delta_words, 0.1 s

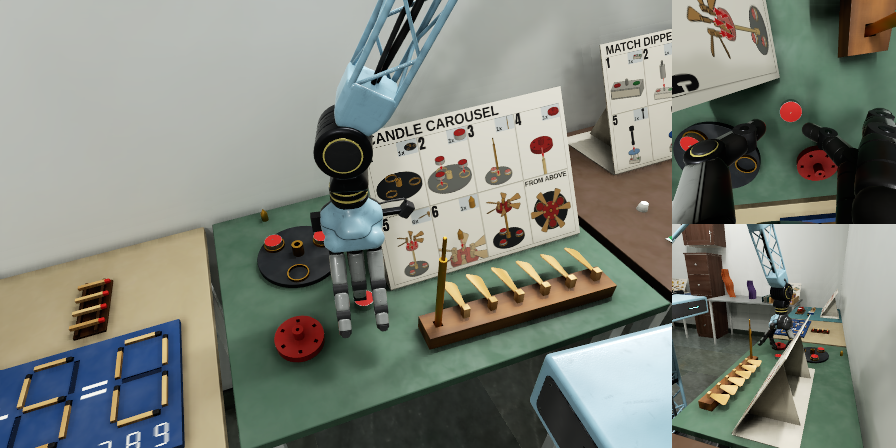R -19 585 548, 0 100 1, 7 1 -100, 49, tips 0 -37 176, 30 113 166, 0 35 178, -30 124 157. Camera 653, -6 64 76, 100 10 0

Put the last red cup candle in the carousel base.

R right 11 down 1 near 8 ccw 3 open 1t500499500i500506495m500500500r500500500
